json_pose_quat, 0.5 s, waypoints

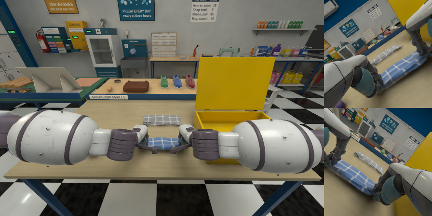R 680 -108 42, 26 0 -97, 96 6 26, 0, tips 19 43 154, 33 59 154, 8 63 154. L 679 92 39, 25 -1 -97, -97 5 -25, 0, tips 21 -45 153, 33 -62 155, 10 -62 153. Base. Head 0 32. Camera 246 -1 519, 85 0 -52, 0 -100 0
{"right": {"position": [0.680, -0.108, 0.042], "rotation": [0.094, 0.679, 0.723, 0.088], "gripper": 0.000, "thumb": [0.019, 0.043, 0.154], "index": [0.033, 0.059, 0.154], "middle": [0.008, 0.063, 0.154]}, "left": {"position": [0.679, 0.092, 0.039], "rotation": [0.086, -0.684, 0.719, -0.090], "gripper": 0.000, "thumb": [0.021, -0.045, 0.153], "index": [0.033, -0.062, 0.155], "middle": [0.010, -0.062, 0.153]}, "base": [0.000, 0.000, 0.000], "head": [-0.001, 0.550]}

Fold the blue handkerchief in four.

{"right": {"position": [0.659, -0.108, 0.030], "rotation": [0.092, 0.680, 0.723, 0.086], "gripper": 0.008, "thumb": [0.022, 0.040, 0.152], "index": [0.034, 0.076, 0.155], "middle": [0.009, 0.077, 0.154]}, "left": {"position": [0.658, 0.093, 0.028], "rotation": [0.086, -0.684, 0.719, -0.088], "gripper": 0.010, "thumb": [0.022, -0.040, 0.152], "index": [0.034, -0.077, 0.156], "middle": [0.009, -0.077, 0.154]}, "head": [-0.003, 0.550]}
